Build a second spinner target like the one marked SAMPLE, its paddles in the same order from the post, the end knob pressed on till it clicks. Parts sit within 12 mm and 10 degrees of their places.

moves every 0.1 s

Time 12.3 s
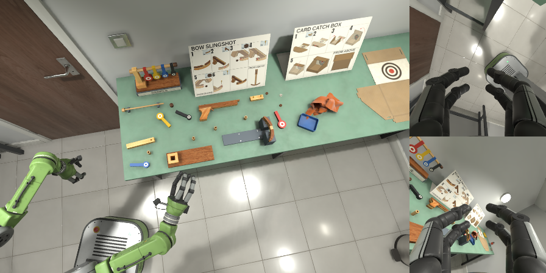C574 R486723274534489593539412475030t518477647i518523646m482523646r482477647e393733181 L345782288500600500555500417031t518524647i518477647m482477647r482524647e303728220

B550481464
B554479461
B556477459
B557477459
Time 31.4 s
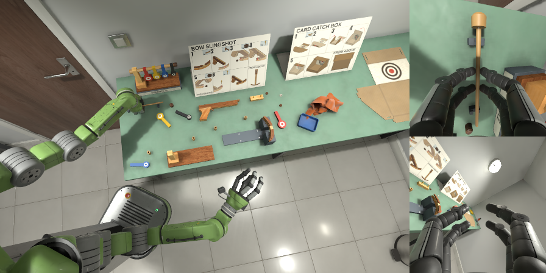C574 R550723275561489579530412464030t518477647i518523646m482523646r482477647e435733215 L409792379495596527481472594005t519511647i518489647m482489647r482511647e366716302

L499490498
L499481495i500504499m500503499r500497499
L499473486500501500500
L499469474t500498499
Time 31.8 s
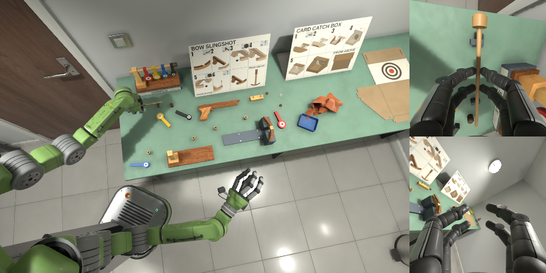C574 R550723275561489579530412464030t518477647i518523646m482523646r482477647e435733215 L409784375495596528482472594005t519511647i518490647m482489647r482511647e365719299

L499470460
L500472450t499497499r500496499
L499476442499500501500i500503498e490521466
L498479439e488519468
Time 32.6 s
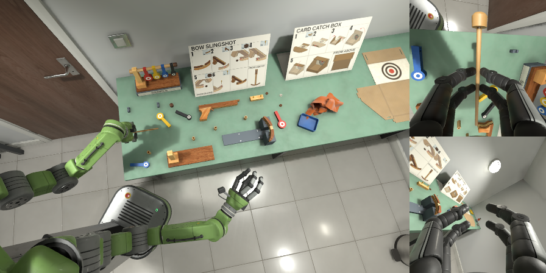C574 R549723275561489579530412464030t518477647i518523646m482523646r482477647e435734215 L410767329495596527483472594005t518510646i518489646m482490647r482510647e354734272

L505490435498500501500m500504499r500496498e493504478
L509490437t500497499i500504499e497501481
L514490444e502495486
L517491452e506488489
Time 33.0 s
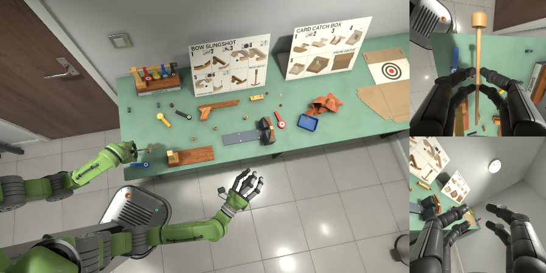C574 R549723275561489579530412464030t518477647i518523646m482523646r482477647e435733215 L413763307495596527483472595005t519510646i518489647m482490647r482510647e351734263

L518493465e509486494
L516496477e511488497
L510498490i500505498
Lt500496499
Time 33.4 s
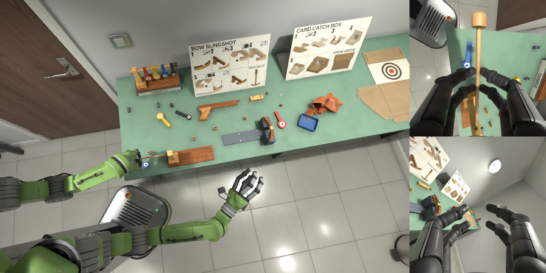C574 R550723275561489579530412464030t518477647i518523646m482523646r482477647e435733215 L420761297494596526483473595005t519510646i518490647m482490647r482510647e355730261

L500499499
Lm500505498
Lt500497499
hold
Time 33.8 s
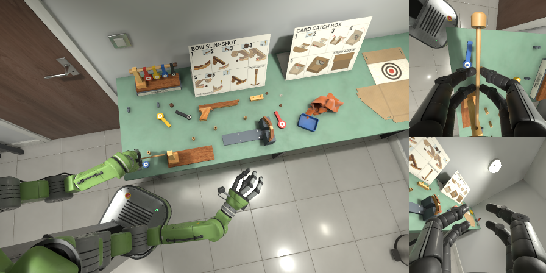C574 R549723275561489579530412464030t518477647i518523646m482523646r482477647e435733215 L420761297494596526483474595004t519510647i518490647m482490647r482510647e355730261

L501500500r500495498
L503500500
L504500500
L504500500e504494501
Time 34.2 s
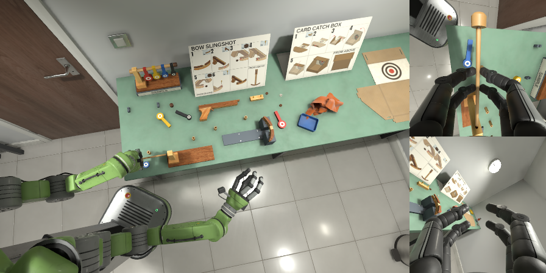C574 R550723275561489579530412464030t518477647i518523646m482523646r482477647e435733215 L422761297494596526483474595005t519510647i518490647m482490647r482510647e356730262

L505499501
L505499501i500506498
L504499500
L503500500
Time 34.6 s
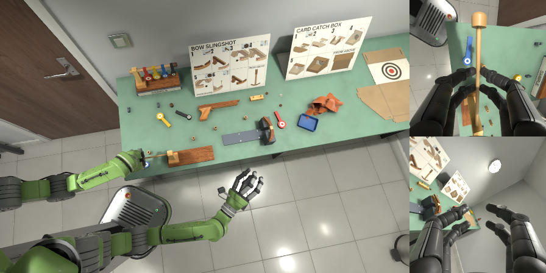C574 R549723275561489579530412464030t518477647i518523646m482523646r482477647e435733215 L424761298494596526483474595004t519510647i518490647m482490647r482510647e358728262

L503499500
L502499500t500496499
Lr500494498
hold
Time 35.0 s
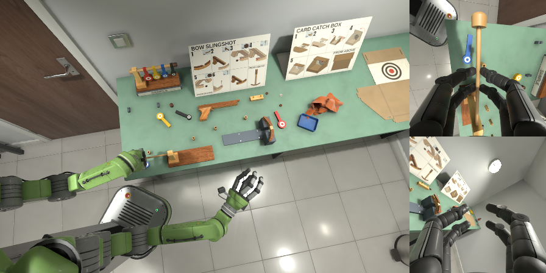C574 R550723275561489579530412464030t518477647i518523646m482523646r482477647e435733215 L425761298494596526483474595004t519510647i518490647m482490647r482510647e359728262

hold
L504499500
L511499502
L517498503499501501500t500496498
L521498503
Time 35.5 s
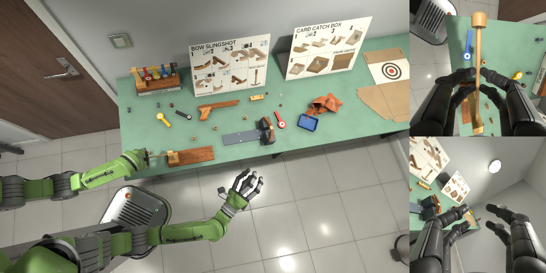C574 R549723275561489579530412464030t518477647i518523646m482523646r482477647e435733215 L429761299494597525484474595004t519510647i518490647m482490647r482510647e363726263

L523498504500500500500
L523499504
L520499503
L515499502
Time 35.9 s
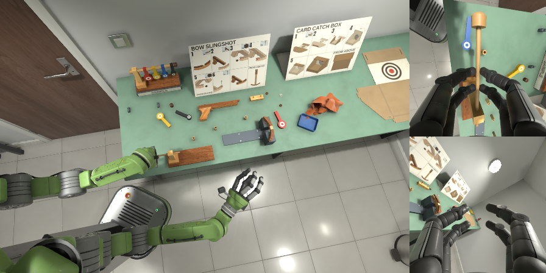C574 R550723275561489579530412464030t518477647i518523646m482523646r482477647e435733215 L438761300493597525484474595004t519510647i518490647m482490647r482510647e372723265

L508499501r500494498
hold
hold
Lt499497498
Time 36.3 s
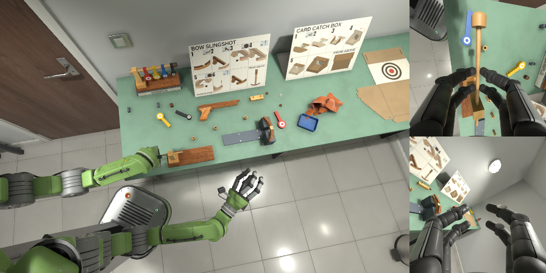C574 R550723275561489579530412464030t518477647i518523646m482523646r482477647e435733215 L442761301493597525484474595004t519510647i518490647m482490647r482510647e374722266

hold
Lt500499498i500504498m500502498r500496498
Lt500506498i500497499m500495498r500503498
Lt500513498i500489499m500488498r500511498
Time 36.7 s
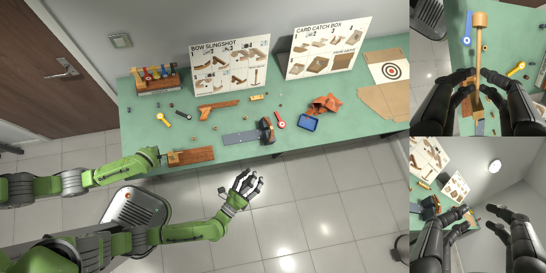C574 R550723275561489579530412464030t518477647i518523646m482523646r482477647e435733215 L442761301494597525484474595006t518512645i518489646m482489646r482511646e374722266

Lt500515499i500486499m500485499r500514498
Lt500509501i500488500m500489501r500512500
Lt500503502i500493501m500495502r500506502
hold
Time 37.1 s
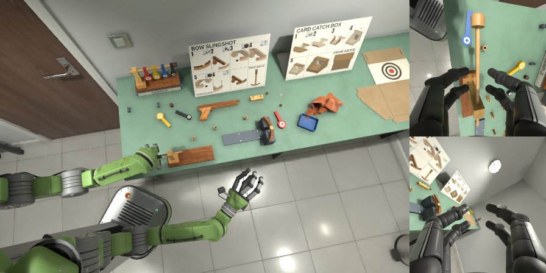C574 R549723275561489579530412464030t518477647i518523646m482523646r482477647e435733215 L442761301494597525484474595033t518525646i518476646m482475646r482524645e374722266

Li500499501
L497500499
L488500498
L477501496
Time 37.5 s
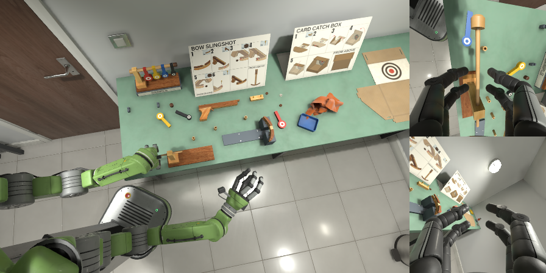C574 R550723275561489579530412464030t518477647i518523646m482523646r482477647e435733215 L440761300494597525484474595034t518525646i518475647m482475647r482524647e372723266

L465501494
L458502493
L456502493
L458502493e463504491
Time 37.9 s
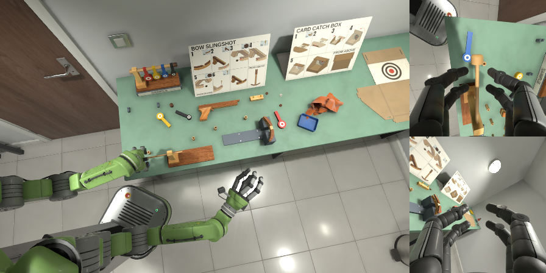C574 R549723275561489579530412464030t518477647i518523646m482523646r482477647e435733215 L425762298494597525484474595034t518525646i518475647m482475647r482524647e359728262

L463502494e466499492
L470502495e472497493
L482502497
hold
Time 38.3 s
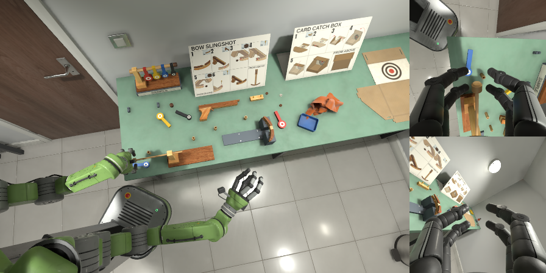C574 R549723275561489579530412464030t518477647i518523646m482523646r482477647e435733215 L413763296494597525484474595034t518525646i518475647m482475647r482524647e347727259

hold
hold
Lt500498500i500503500m500503500r500497500
Lt500496500i500505500m500505500r500495500
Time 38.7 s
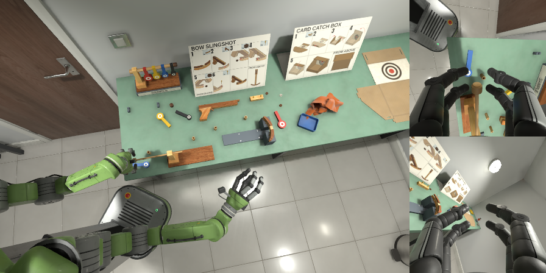C574 R550723275561489579530412464030t518477647i518523646m482523646r482477647e435733215 L413763296494597525484474595033t518524646i518476647m482476647r482524647e347727259

L498499499t501496500i500505500m500505500r500495500
Lt501496500i500505500m500505500r500495500
Lt501500500i500501500m500501500r500499500
Lt500496499i500507498m500507498r500493498
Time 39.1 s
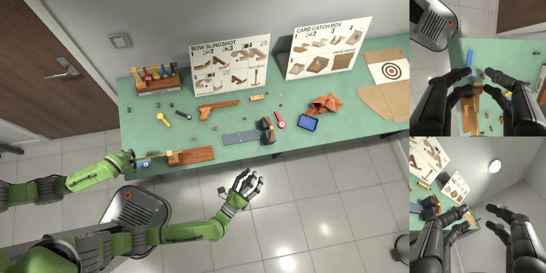C574 R549723275561489579530412464030t518477647i518523646m482523646r482477647e435733215 L413763296494597525484474595023t519520646i518481647m482481647r482519647e347727259

Lt500498500i500502500m500501500r500499500
Lt500497500i500505499m500505499r500495499
Lt500494498i500510497m500512496r500488496
L499496499t500489496i500517493m500519492r500481492
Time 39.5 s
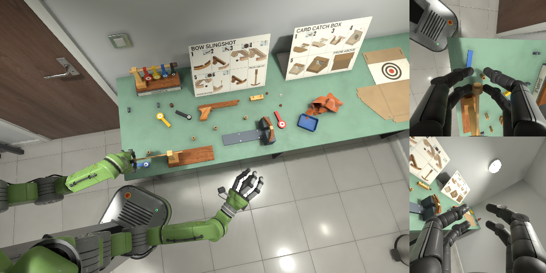C574 R550723275561489579530412464030t518477647i518523646m482523646r482477647e435733215 L413763296494597525484474595013t519516646i518487645m482483646r482517646e347727259

L500494499t500501501i500496501m500500501r500501500
L506495501m500499501e506492501
L513498502
L519499503
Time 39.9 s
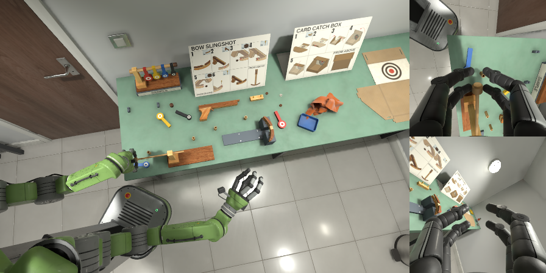C574 R549723275561489579530412464030t518477647i518523646m482523646r482477647e435733215 L415761296493597525484474595014t519516646i518486645m482482647r482518646e350725260

L524499504m500501499
L527499505
L528500505
L528499505
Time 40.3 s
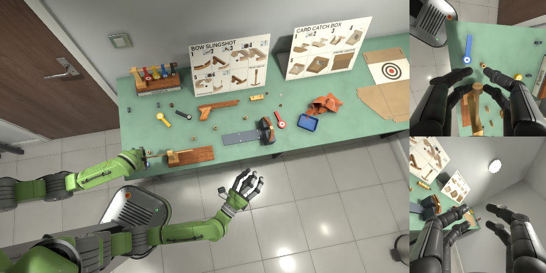C574 R550723275561489579530412464030t518477647i518523646m482523646r482477647e435733215 L427762299493597525483474595018t519517647i518483646m482482647r482518647e360723263

L528499504
L528499504m500502500r500499501
L527500504
L527499504r500498500
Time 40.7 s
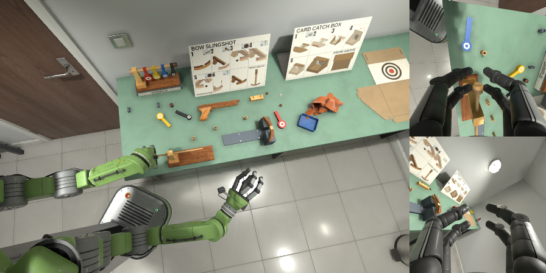C574 R549723275561489579530412464030t518477647i518523646m482523646r482477647e435733215 L438762300493597525484474595018t519517647i518483646m482482647r482519647e371719265

L525499504
L522499504m500501499
L518499503r500498499
L513499502
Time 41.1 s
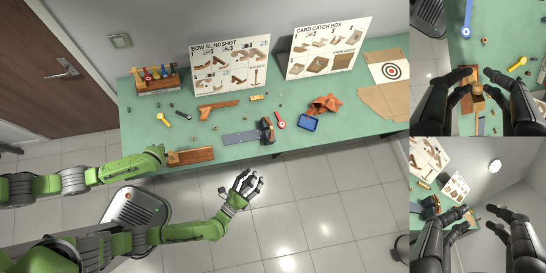C574 R550723275561489579530412464030t518477647i518523646m482523646r482477647e435733215 L448762302493597525484474595018t519517647i518483646m482482647r482518647e380714267

L507499501r500498499
L502499500r500498499
L500499500m500502500
hold
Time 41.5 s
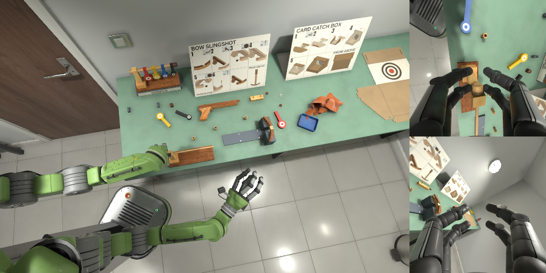C574 R549723275561489579530412464030t518477647i518523646m482523646r482477647e435733215 L451762303493597525484474595018t519517647i518483646m482482646r482517647e381713268

hold
hold
Lt500503500i500497500m500500499r500501499
Lt500507500i500493500m500495499r500505499
